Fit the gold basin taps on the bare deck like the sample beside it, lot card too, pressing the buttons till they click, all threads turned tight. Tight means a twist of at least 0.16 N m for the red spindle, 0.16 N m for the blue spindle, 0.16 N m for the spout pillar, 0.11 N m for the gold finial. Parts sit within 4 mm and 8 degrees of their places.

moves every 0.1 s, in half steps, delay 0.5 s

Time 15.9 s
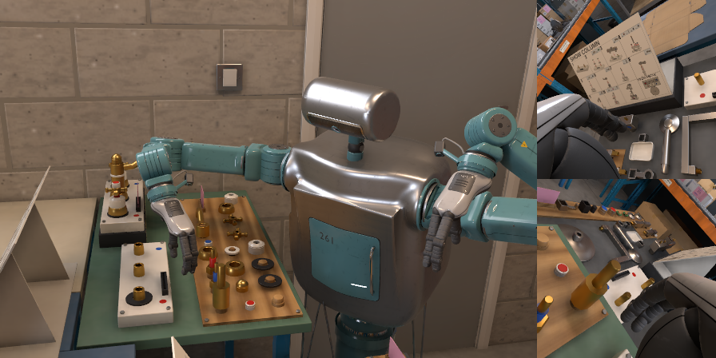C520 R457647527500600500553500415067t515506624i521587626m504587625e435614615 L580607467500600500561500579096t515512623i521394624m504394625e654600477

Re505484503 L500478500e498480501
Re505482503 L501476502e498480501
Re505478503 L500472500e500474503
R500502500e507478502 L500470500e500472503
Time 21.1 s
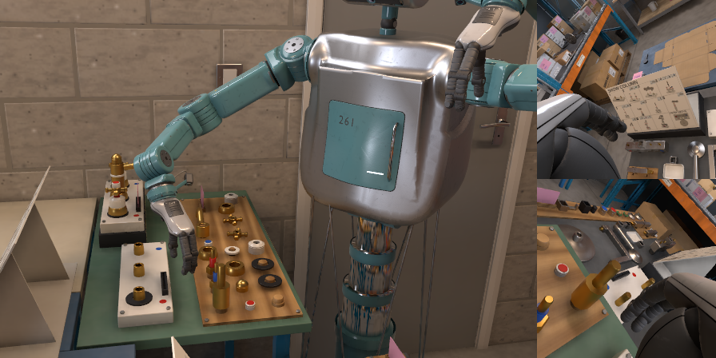C520 R457647527500600500553500415067t515506624i521587626m504587625e459587613 L580540467500600500561500579096t515512623i521394624m504394625e650539482

Re541536478
Re543534474
Re546530468
Re547526465
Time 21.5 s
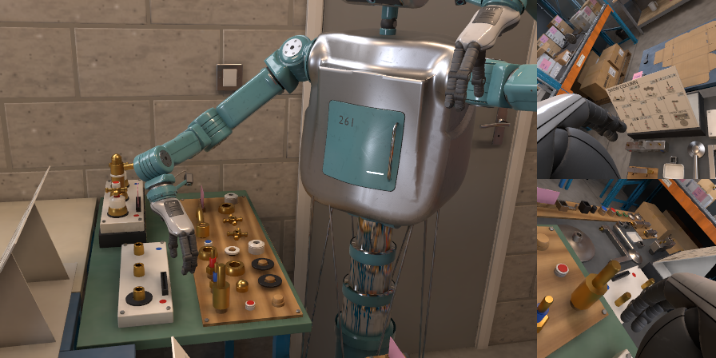C520 R457647527500600500553500415067t515506624i521587626m504587625e466597612 L580540467500600500561500579096t515512623i521394624m504394625e650539482

Re541518468
hold
hold
hold
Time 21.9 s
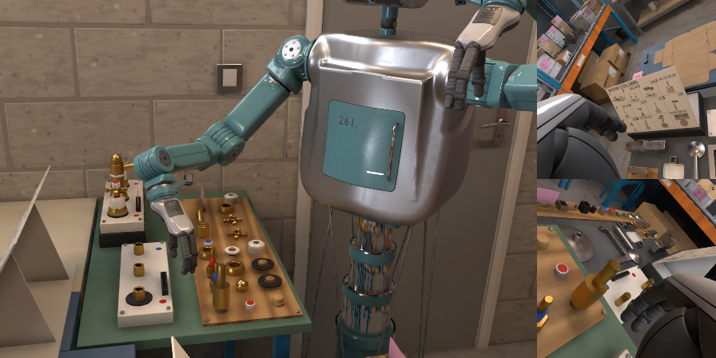C520 R457647527500600500553500415067t515506624i521587626m504587625e475605607 L580540467500600500561500579096t515512623i521394624m504394625e650539482

R500470500
R507448502
R540462516500504500500
R577496532500508500500e551544541
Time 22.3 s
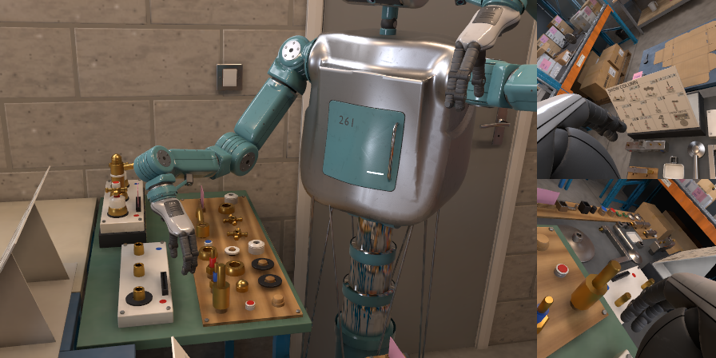C520 R457647527500600500553500415067t515506624i521587626m504587625e483609602 L580540467500600500561500579096t515512623i521394624m504394625e650539482

R599526539500510500500
R606542541502510499500
R607550542502510499500e563536580
R607552542500510500500e563528583
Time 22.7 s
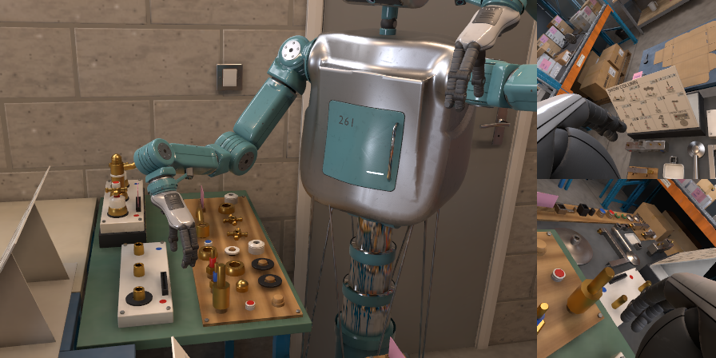C520 R458642527500600500553500415067t515506624i521587626m504587625e482608602 L580540467500600500561500579096t515512623i521394624m504394625e650539482

R607552542500510500500
R602548539499510498500e560512573
R584538531500508497500e539504561
R559528523502506499500e532502541
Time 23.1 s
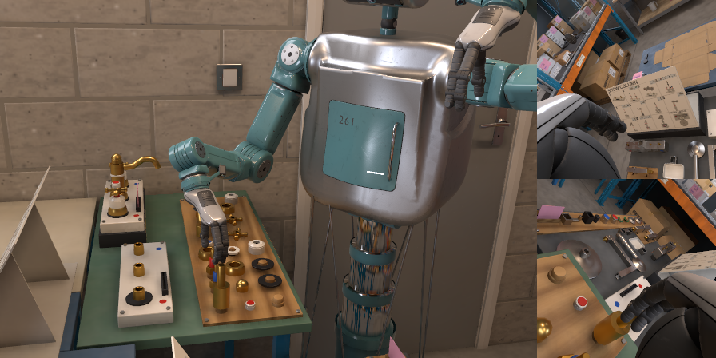C520 R477645534499600500547500412067t515506624i521587626m504587625e495618613 L580540467500600500561500579096t515512623i521394624m504394625e650539482

R529514512500502500500e523500520
R510504505
hold
hold
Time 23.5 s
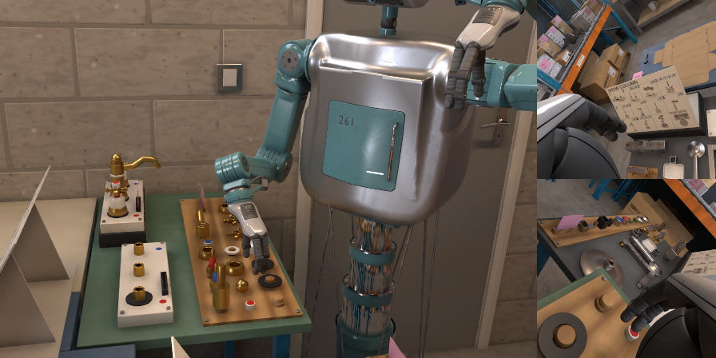C520 R499656543499600500540500408067t515506624i521587626m504587625e509623630 L580540467500600500561500579096t515512623i521394624m504394625e650539482

R500520497
R500540497
R502544499
R500536500
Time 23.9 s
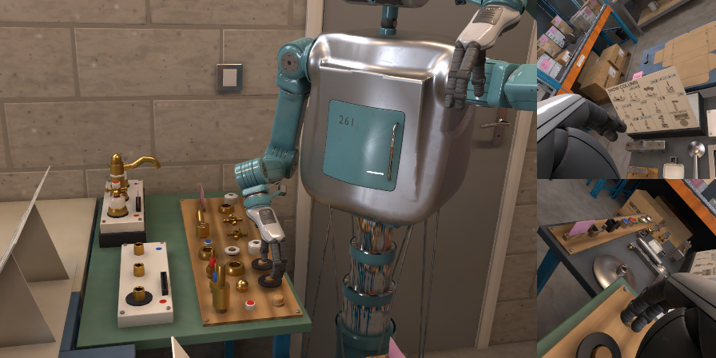C520 R507660547500600500538500407067t515506624i521587626m504587625e514623635 L580540467500600500561500579096t515512623i521394624m504394625e650539482

R500522500
hold
hold
hold
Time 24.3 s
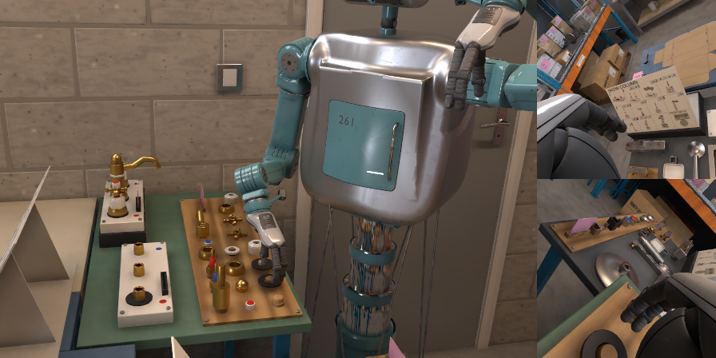C520 R507664546500600500538500407067t515506624i521587626m504587625e514623636 L580540467500600500561500579096t515512623i521394624m504394625e650539482

Rt500505500i500496500m500495500
hold
Rt500505500i500496500m500495500
Rt500504500i500495500m500495500
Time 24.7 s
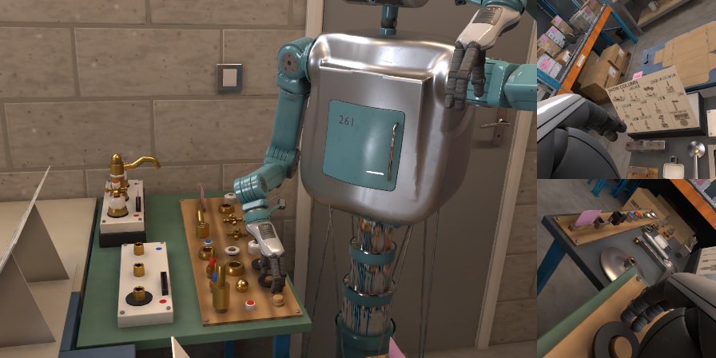C520 R507669546500600500538500407067t515506624i521587626m504587625e515623636 L580540467500600500561500579096t515512623i521394624m504394625e650539482

Rt500504500i500495500m500495500
Rt500504500i500495500m500495500
Rt500499500i500495500m501500500
Rt500504500i500498500m500499500
Rt501511499i500495499m500497499
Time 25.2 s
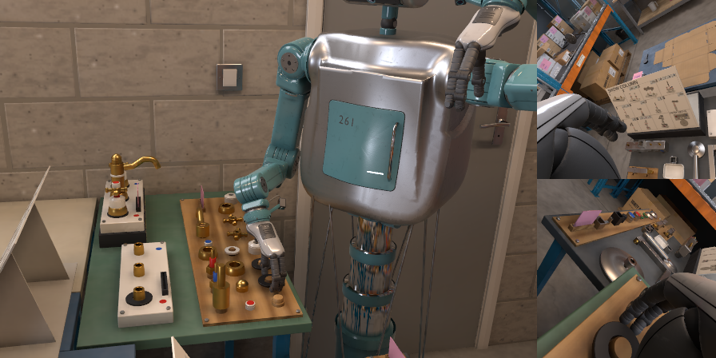C520 R507669546500600500538500407057t515510624i521583626m504582625e515623636 L580540467500600500561500579096t515512623i521394624m504394625e650539482

Rt501518498i499492499m500495499
Ri499491499
Rt501517498i499489499m501493499
hold
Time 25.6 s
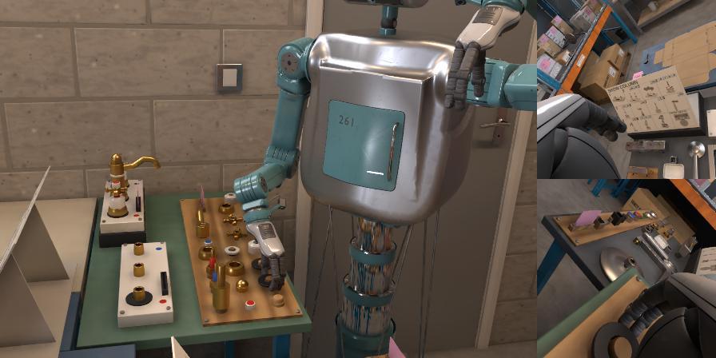C520 R507669546500600500538500407054t515511625i521579626m504579625e515623636 L580540467500600500561500579096t515512623i521394624m504394625e650539482

hold
R500470500
R497438500
R484416500e481500487
R463414500e469498479
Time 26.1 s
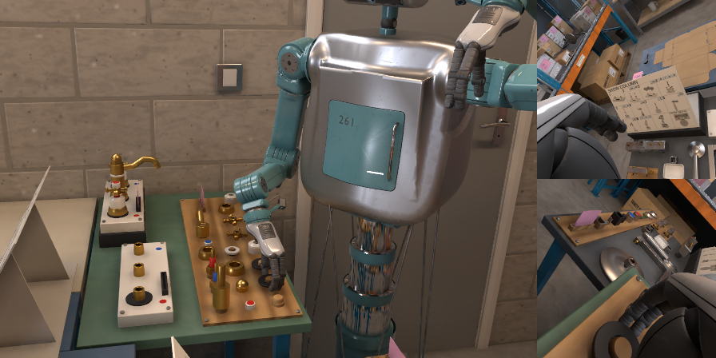C520 R507669546500600500538500407051t515513624i521579626m504579625e515623636 L580540467500600500561500579096t515512623i521394624m504394625e650539482

R423442500
R388474498
R371492497
R368496497
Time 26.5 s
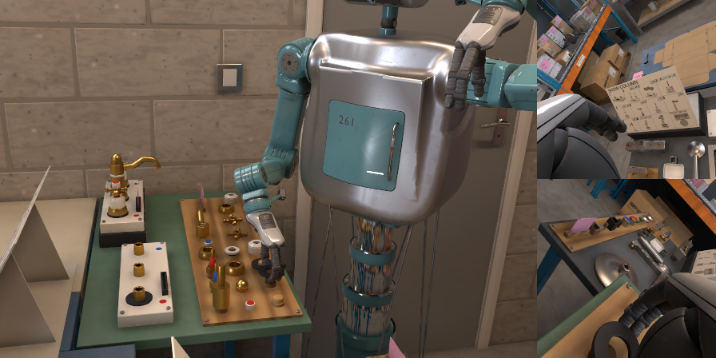C520 R507660546500600500538500407051t515513624i521579626m504579625e514623636 L580540467500600500561500579096t515512623i521394624m504394625e650539482

R370498498e434476472
R370496498e437472467
R371496497
R370496498
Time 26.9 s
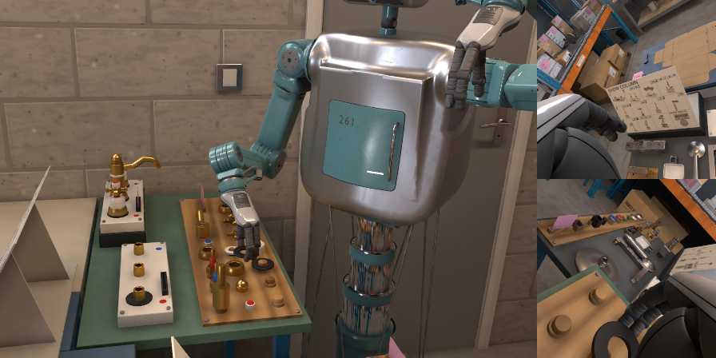C520 R489650546500600500538500407051t515513624i521579626m504579625e503621631 L580540467500600500561500579096t515512623i521394624m504394625e650539482

R370498498
R377500498
R409518499
R448534500
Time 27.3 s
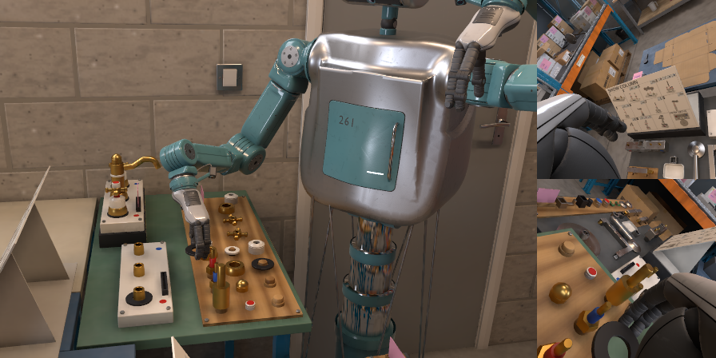C520 R461649545500600500538500407051t515513624i521579626m504579625e488616625 L580540467500600500561500579096t515512623i521394624m504394625e650539482

R480528501
R496510501
R500502500
hold
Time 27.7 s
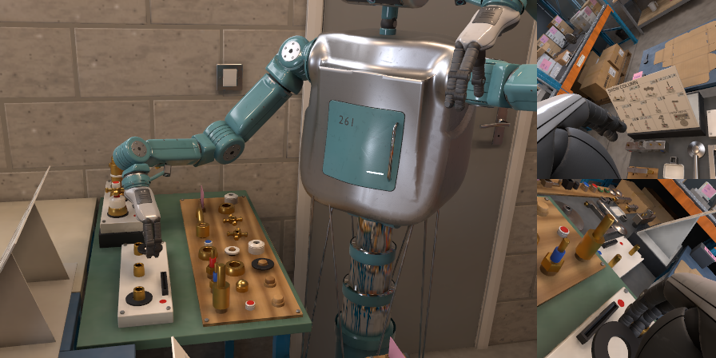C520 R434649545501600500538499407050t515513624i521579626m504579625e474605616 L579540467500600500561500579096t515512623i521394624m504394625e650539482

R500504500
R500512500
R500522500
R502524499
R500520497
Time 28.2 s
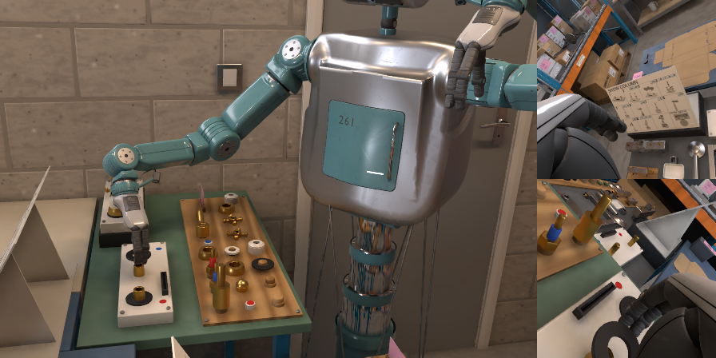C520 R430653545500600500538500407050t515513624i521579626m504579625e471602612 L580540467500600500561500579096t515512623i521394624m504394625e650539482

R500520500
R501526502
R500528500
R500526500
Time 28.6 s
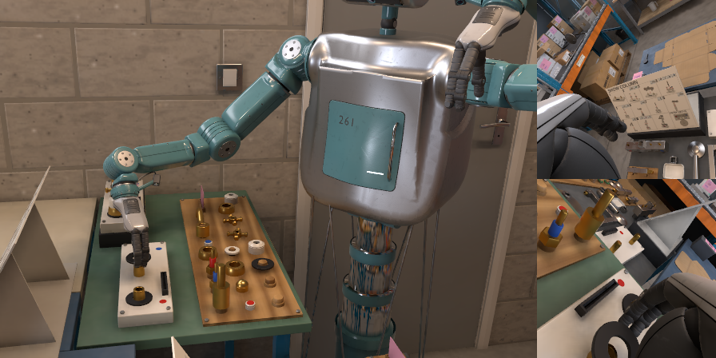C520 R430655545500600500538500407050t515513624i521579626m504579625e471602611 L580540467500600500561500579096t515512623i521394624m504394625e650539482

R500514500
R500504500
hold
hold
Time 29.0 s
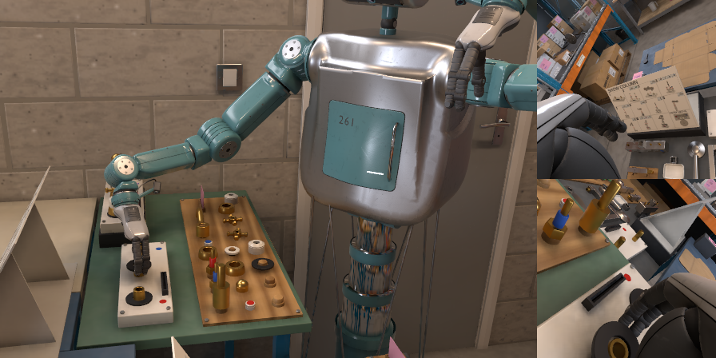C520 R430660545500600500538500407050t515513624i521579626m504579625e472602610 L580540467500600500561500579096t515512623i521394624m504394625e650539482

R500502500500502500500t500509499i500495499m500497499
R499502498500504500500t500501500i500500501m500499500
R499502498500504500500t500499500i500501500m500501500
R500496500t500499500i500502500m500502500
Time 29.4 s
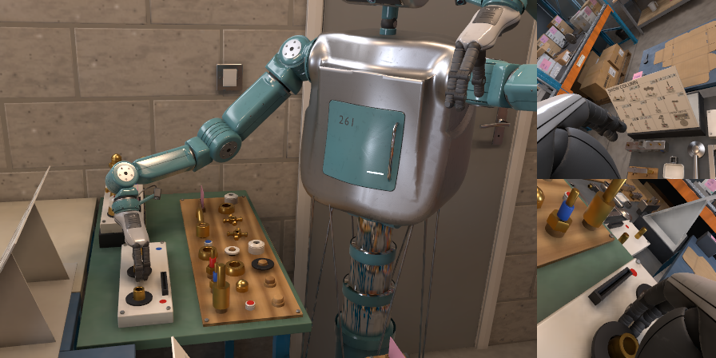C520 R430664545500600500538500407050t515513624i521578626m504578625e472602608 L580540467500600500561500579096t515512623i521394624m504394625e650539482

R500476500t500498500i500503500m500503500
R504452502500496500500t500498500i500503500m500503500
R529450509t500494500i500507500m500507500
R558462519t500496500
R587484528502500499500
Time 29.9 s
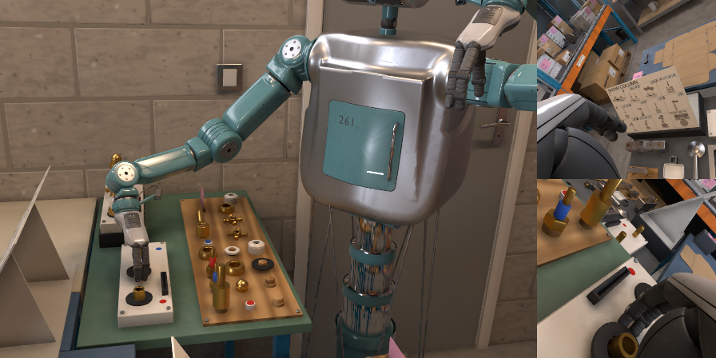C520 R430664545500600500536500407054t515511624i521580626m504579625e472602609 L580540467500600500561500579096t515512623i521394624m504394625e650539482

R605502534i500501500
R614512534e569546568
R614512532
R612510533
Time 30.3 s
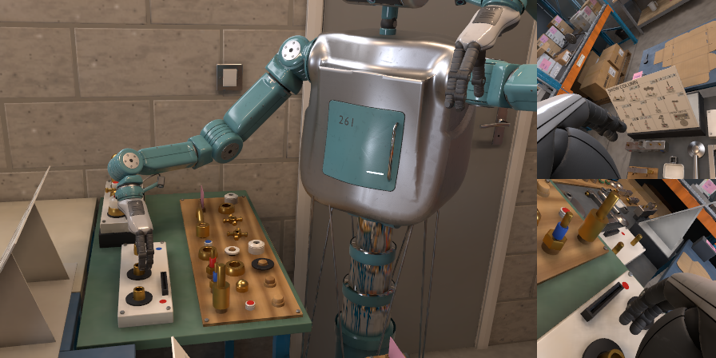C520 R434655546500600500537500407063t515507625i521585626m504585625e473604613 L579540467500600500561500579096t515512623i521394624m504394625e650539482

R614510534
R614512534
R612512533e577512553
R610512533e580506550
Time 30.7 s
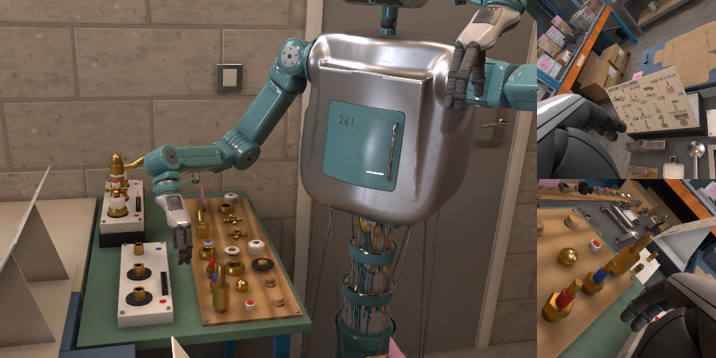C520 R456655553500600500537500407067t515506624i521588626m504588625e484613628 L580540467500600500561500579096t515512623i521394624m504394625e650539482

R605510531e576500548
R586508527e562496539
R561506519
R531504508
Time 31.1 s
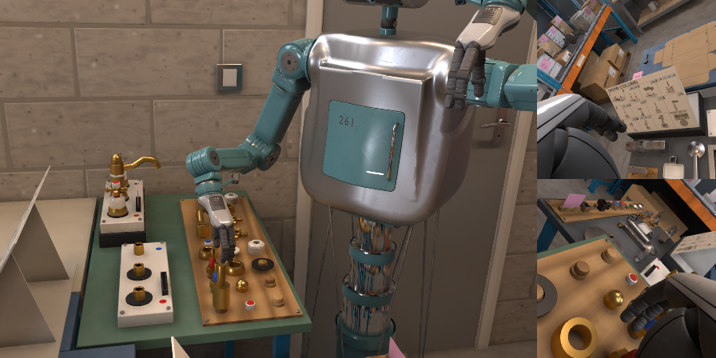C520 R480658560500600500537500407067t515506624i521587626m504588625e499618642 L580540467500600500561500579096t515512623i521394624m504394625e650539482

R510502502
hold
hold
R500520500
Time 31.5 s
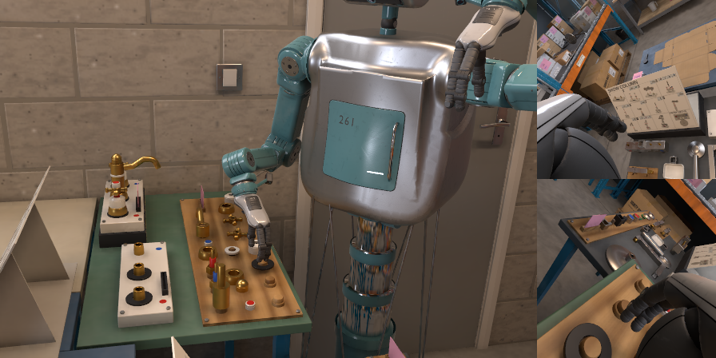C520 R501659566500600500537500407067t515506624i521587626m504588625e515619652 L580540467500600500561500579096t515512623i521394624m504394625e650539482

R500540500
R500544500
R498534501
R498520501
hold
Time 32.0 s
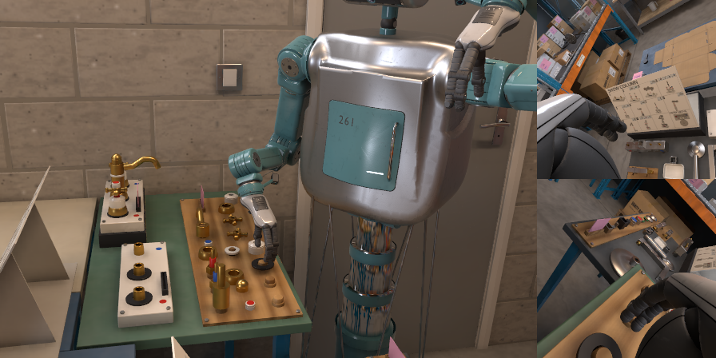C520 R503660567500600500537500407067t515506624i521587626m504588625e518618653 L580540467500600500561500579096t515512623i521394624m504394625e650539482

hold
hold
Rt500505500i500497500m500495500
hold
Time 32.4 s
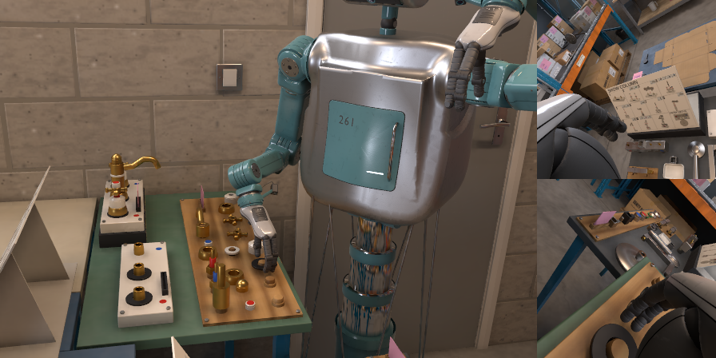C520 R503668567500600500537500407067t515506624i521587626m504588625e519618653 L580540467500600500561500579096t515512623i521394624m504394625e650539482

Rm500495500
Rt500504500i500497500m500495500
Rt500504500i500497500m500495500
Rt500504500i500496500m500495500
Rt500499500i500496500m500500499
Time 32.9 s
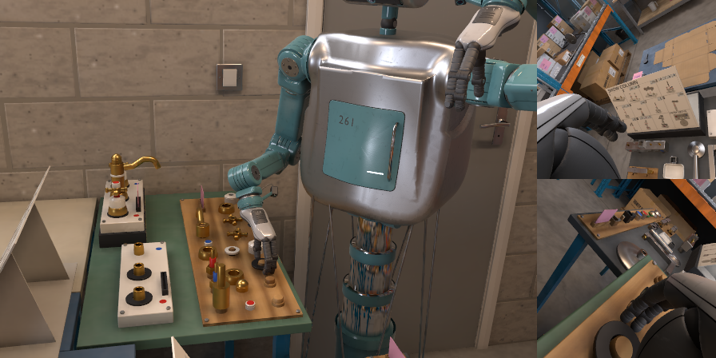C520 R503669567500600500537500407063t515508624i521586626m504585625e519618653 L580540467500600500561500579096t515512623i521394624m504394625e650539482

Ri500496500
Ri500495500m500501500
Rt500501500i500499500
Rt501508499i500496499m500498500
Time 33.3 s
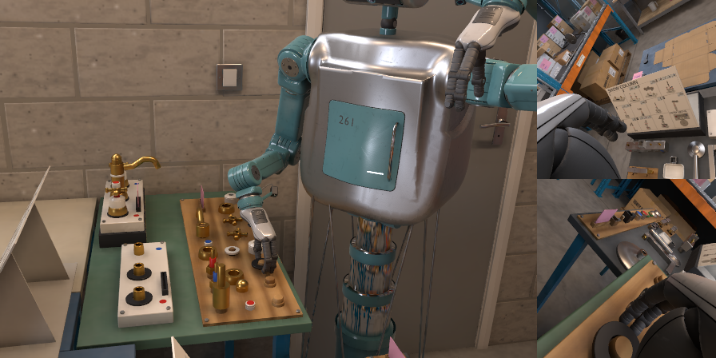C520 R503669567500600500537500407055t515512625i521583626m504580626e519618653 L580540467500600500561500579096t515512623i521394624m504394625e650539482

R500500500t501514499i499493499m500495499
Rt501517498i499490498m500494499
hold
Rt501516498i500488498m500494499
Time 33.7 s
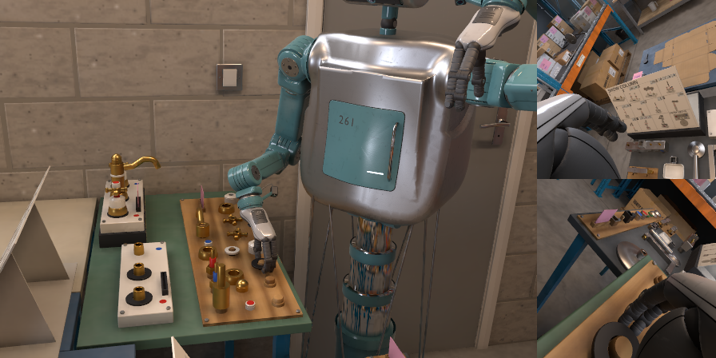C520 R503669567500600500537500407055t515510625i521579626m504581625e519618653 L580540467500600500561500579096t515512623i521394624m504394625e650539482

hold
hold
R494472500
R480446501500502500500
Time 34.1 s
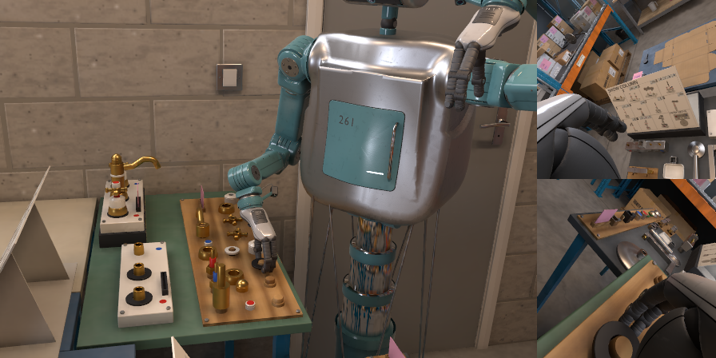C520 R503669567500600500537500407051t515513624i521579625m504579625e519618653 L580540467500600500561500579096t515512623i521394624m504394625e650539482

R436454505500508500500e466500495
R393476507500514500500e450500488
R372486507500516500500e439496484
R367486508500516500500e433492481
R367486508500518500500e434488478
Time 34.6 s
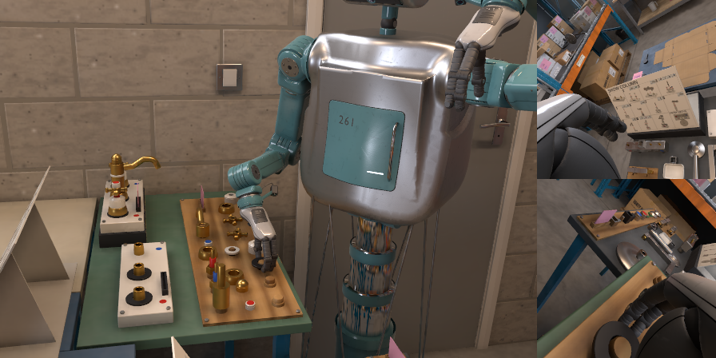C520 R503666567500600500537500407051t515513624i521578625m504579625e518618654 L580540467500600500561500579096t515512623i521394624m504394625e650539482

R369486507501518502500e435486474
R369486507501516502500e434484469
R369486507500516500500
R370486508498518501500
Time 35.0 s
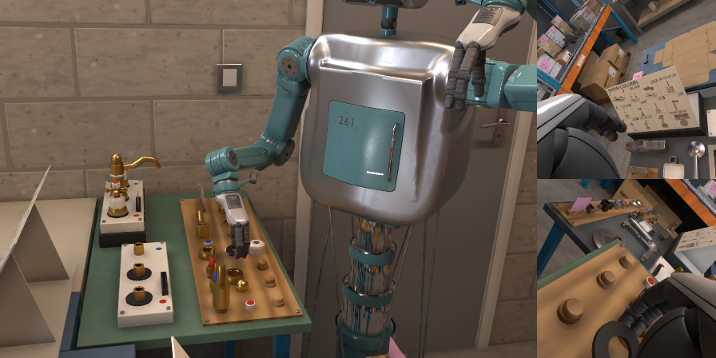C520 R483659568500600500529500404051t515513624i521578625m504579625e508618652 L580540467500600500561500579096t515512623i521394624m504394625e650539482

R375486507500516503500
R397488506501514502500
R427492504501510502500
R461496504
